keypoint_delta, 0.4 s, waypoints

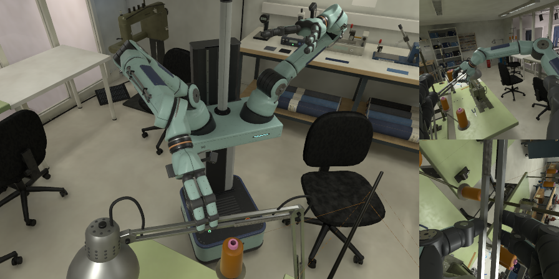R -13 576 419, 30 63 -72, 25 -78 -58, 16, tips 0 -18 174, 15 22 178, -15 18 176. L 265 347 999, -76 7 -64, -64 6 77, 152, tips 0 92 177, 15 -91 178, -15 -91 178. Camera 1880, 0 62 79, 100 0 0

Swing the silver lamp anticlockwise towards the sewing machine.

R499502451526485499522507518t500511497i500484494m500490496 L500500500500500500499500499
